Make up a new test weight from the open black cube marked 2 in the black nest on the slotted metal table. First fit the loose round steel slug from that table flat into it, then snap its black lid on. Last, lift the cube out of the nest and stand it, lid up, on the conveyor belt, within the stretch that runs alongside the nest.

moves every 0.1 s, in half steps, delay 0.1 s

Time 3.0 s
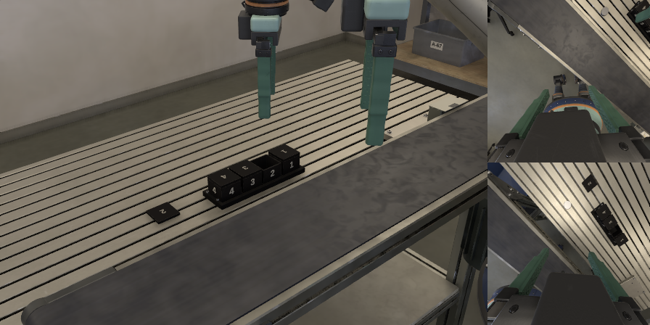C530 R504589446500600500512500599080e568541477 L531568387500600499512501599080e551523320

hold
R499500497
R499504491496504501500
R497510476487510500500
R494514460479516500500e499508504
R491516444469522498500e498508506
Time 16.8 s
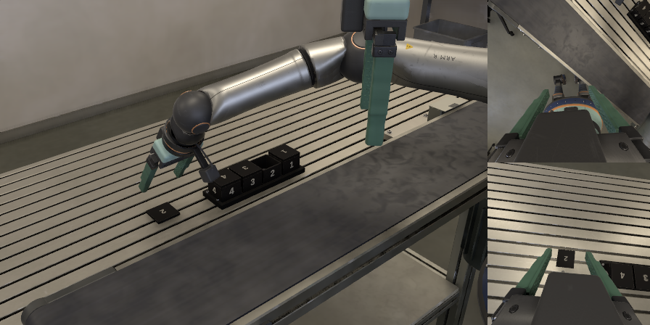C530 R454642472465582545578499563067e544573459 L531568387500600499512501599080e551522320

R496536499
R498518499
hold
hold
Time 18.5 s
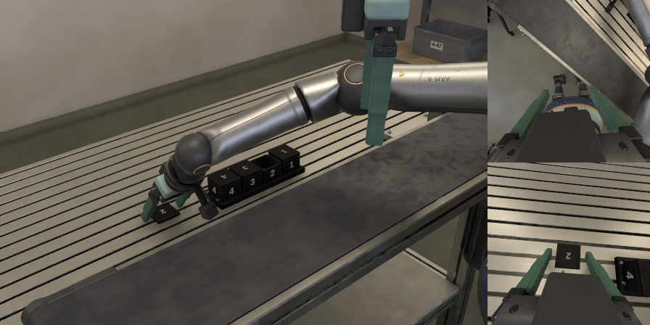C530 R453658472464581547579500562067e542585454 L531568387500600499512501599080e551522320

R500500500500500500460
R500500500500500500460
R500500500500500500460
R500500500500500500490
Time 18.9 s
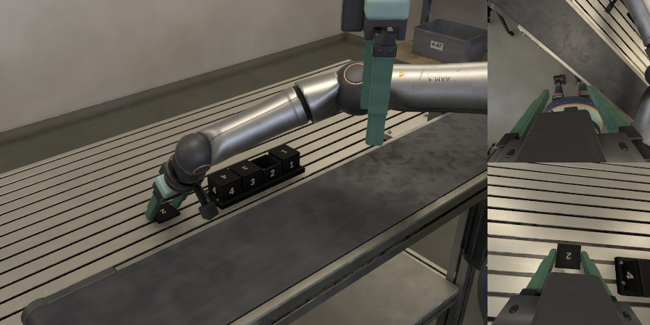C530 R453658472464581547579500562049e542585454 L531568387500600499512501599080e551522320

R500500500500500500490
R500500500500500500490
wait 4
R500484500
R500466500
R500440500
R505424504500496500500
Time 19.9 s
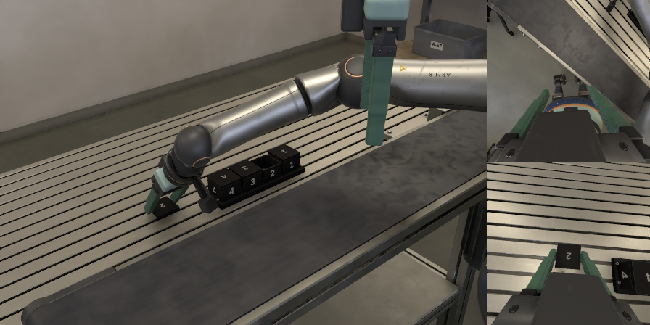C530 R453653472464581547579500562049e542583455 L531568387500600499512501599080e551522320

R519424512501482498500e525430559
R532438523501470498500
R540464526498464499500
R542484526498462499500
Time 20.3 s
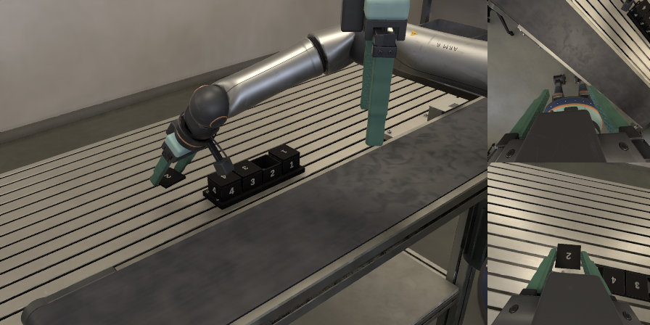C530 R458637475457580541568499573049e548569468 L531568387500600499512501599080e551523320

R542496526501462498500e564500582
R543498524501462498500
R541500524500462500500
R542500526500462500500
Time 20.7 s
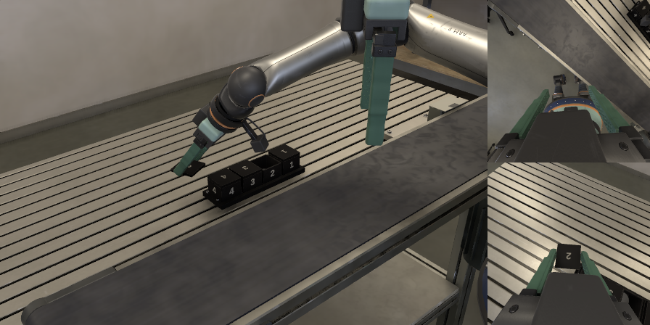C530 R467636481448581527544499590049e562567486 L531568387500600499512501599080e551523320

R542500526500462500500
R543500524498462499500
R543500524500462500500
R544500527500462500500
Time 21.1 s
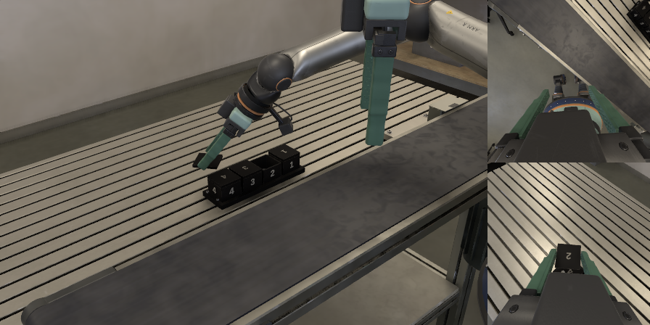C530 R477636486442581510516500599049e576569497 L531568387500600499512501599080e551523320

R545500525500462500500
R545502525501462498500
R545502525501462498500
R545500525500462500500
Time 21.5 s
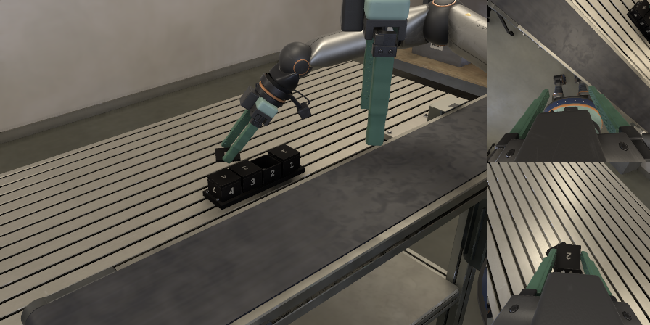C530 R486636492442581493488500599049e590573503 L531568387500600499512501599080e551523320

R546502525502460501500
R546500525502460501500
R546502525501462498500
R546504525501462498500
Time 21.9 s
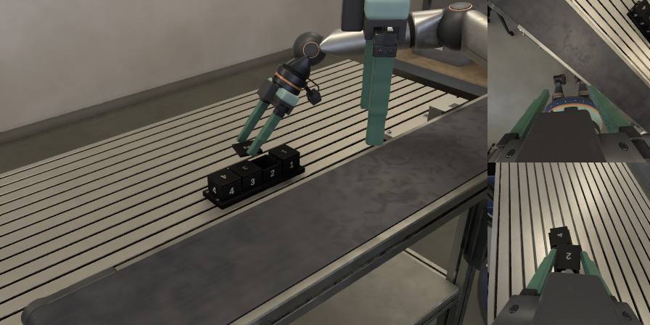C530 R496636497446581476460500592049e599576506 L531568387500600499512501599080e551523320

R543514522500466500500
R534522519502472501500
R519530512503482499500
R505532504
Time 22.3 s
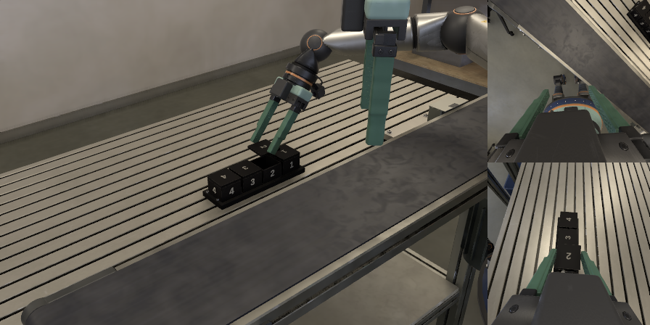C530 R504639502453581465441500581049e601578506 L531568387500600499512501599080e551523320

R500522500e495498496
R500508500e499494497
hold
hold
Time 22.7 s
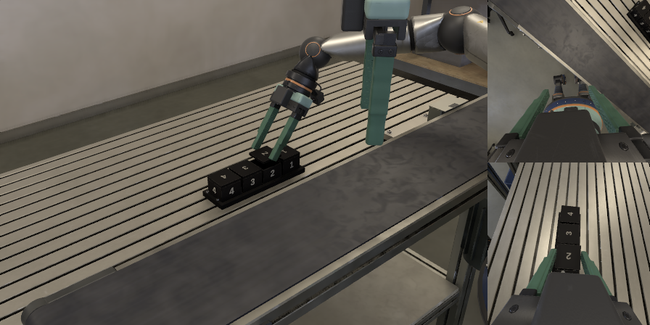C530 R505643502454581464439500579049e600578506 L531568387500600499512501599080e551522320

hold
R501504498
R501508496498500499500
R499510496
R498510499
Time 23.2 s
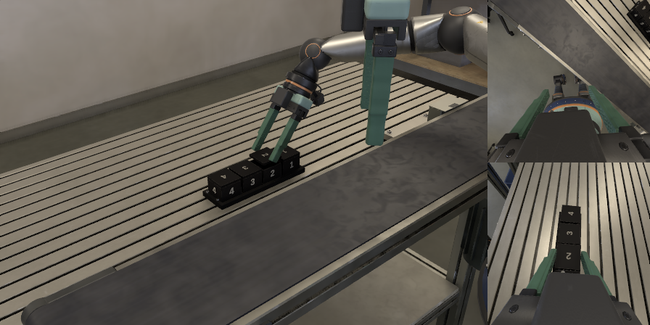C530 R505644502454581464439501579049e600579506 L531568387500600499512501599080e551523320

R500510500
R500510500
R500510500500498500500
R500512500
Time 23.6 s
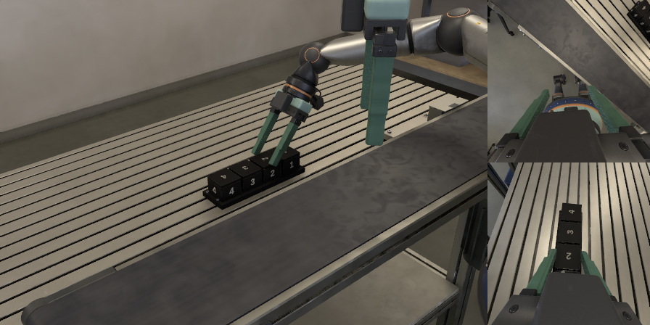C530 R505646501454581464439501579049e599579506 L531568387500600499512501599080e551523320

R502518501
R502522501
R502524501
R500524500
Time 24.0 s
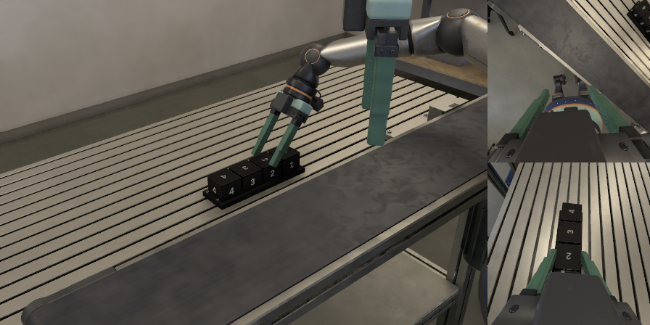C530 R505646501454580463438501579049e599579506 L531568387500600499512501599080e551522320

R500518500
R502510501
R502500501
R502490501
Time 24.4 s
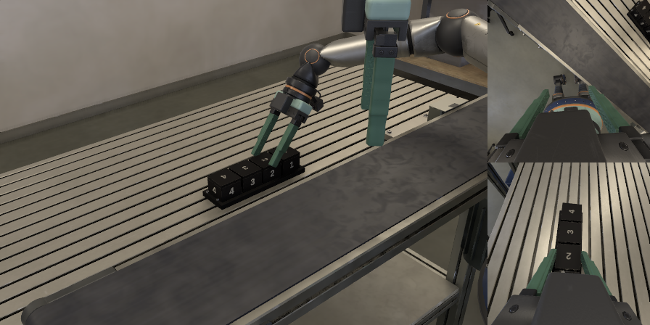C530 R505646501454580463438501579049e599579506 L531569387500600499512501599080e551523320

R502480501
R500474500
R500480500
hold
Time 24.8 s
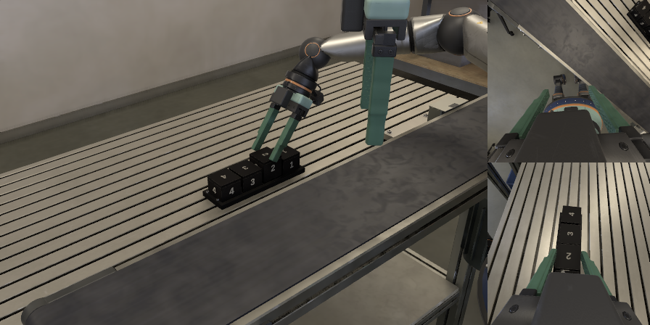C530 R505643502455581463438501579049e600579506 L531568387500600499512501599080e551523320

R498496499
hold
hold
hold
R500484500
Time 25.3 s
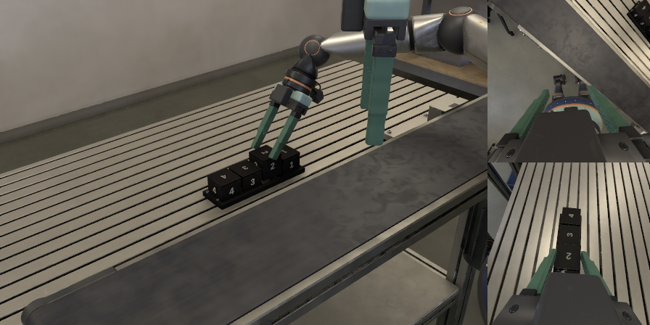C530 R505642501455581463438501579049e600579506 L531568387500600499512501599080e551523320

R500466500
R503440497
R507422492500496500500
R517416474499484502500
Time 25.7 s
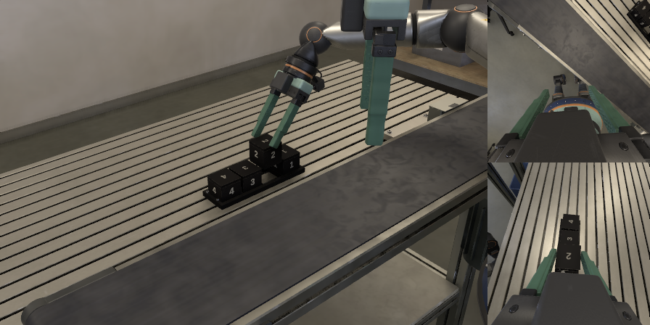C530 R505635501455581463438501579049e601577506 L531568387500600499512501599080e551523320

R527422454498472499500
R535432444498464499500
R538442441500462500500e503484499
R539448439500462500500
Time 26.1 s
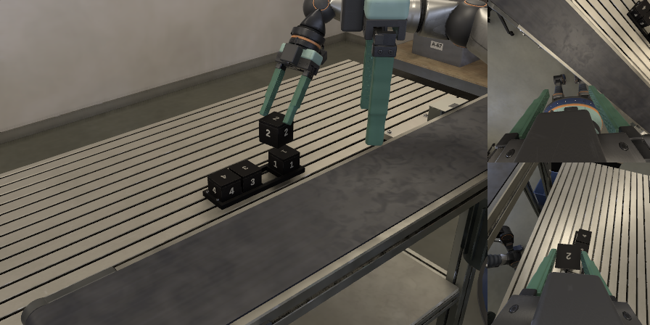C530 R512617492463581454423501563049e603575506 L531568387500600499512501599080e551523320

R539448439500462500500
R539450439498462499500
R538452441498462499500
R540456441500462500500
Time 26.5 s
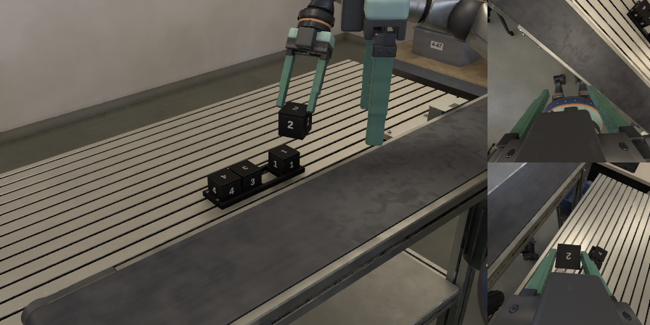C530 R520605478478581446408501539049e603573506 L531568387500600499512501599080e551523320

R540462441500462500500
R538468441498462499500
R538474441498462499500
R540480441500462500500
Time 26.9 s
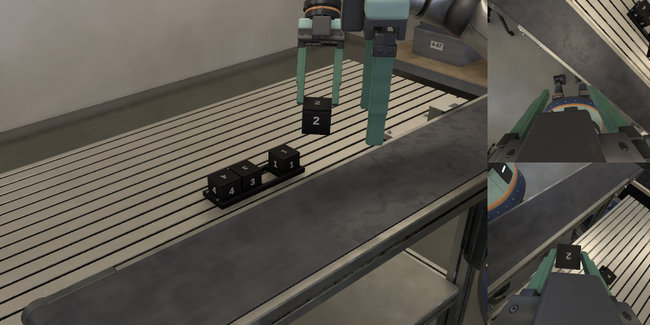C530 R529598466494581441401501511049e601570506 L531568387500600499512501599080e551523320

R540484441500462500500e487486496
R539490443498462499500e485486495
R539494443498462499500e483488494
R540498441500462500500e481490494
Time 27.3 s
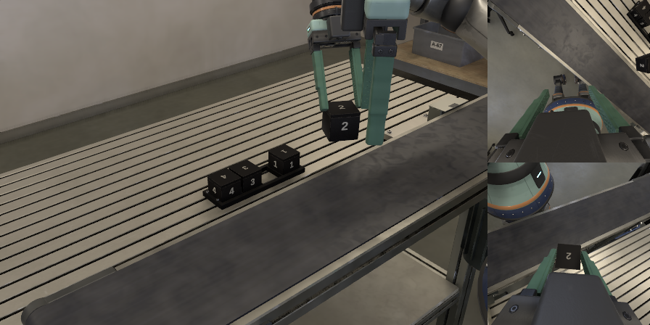C530 R538595453511581442402501482049e598568505 L531568387500600499512501599080e551522320

R538500441500464500500e477490493
R540500441498464499500e475490492
R539502445498462499500e472486489
R536508448500464500500
